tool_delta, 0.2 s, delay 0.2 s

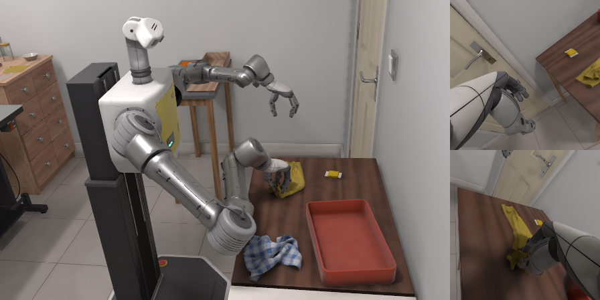R 122 872 1309, 6 100 4, 84 -7 54, 0, tips 17 39 135, 25 52 135, 3 51 134, -11 50 131. L 189 759 1696, 0 100 0, -99 0 15, 51, tips 13 -17 134, 25 -84 135, 7 -85 135, -11 -85 131. Base. Camera 1681, -4 47 88, 100 8 0

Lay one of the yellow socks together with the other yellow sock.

R501520474500500500500t504536483i494480490m502491495r500501500 L500500500500500500501t500500500i500500500r500500500 B500500500
